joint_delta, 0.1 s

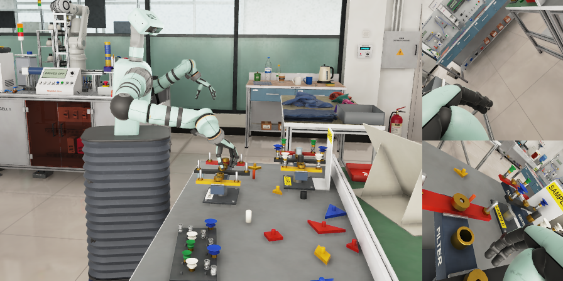R joints -24 77 19 96 118 -59 -23, 355 -541 919, 0 -1 -100, 91 41 0, 35, tips -1 17 102, 20 65 105, 5 65 106. L joints 5 64 24 123 102 -105 45, 399 411 1039, 0 0 -100, -98 17 0, 81, tips 13 10 103, 18 -89 104, 3 -90 105. Torso joints 275. Base. Camera 80 -2085 1382, 14 96 -23, 99 -14 1

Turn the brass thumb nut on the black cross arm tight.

R501498497500499501500514t509485502i500500500m500500500 L503500497498499500500500 B500500500
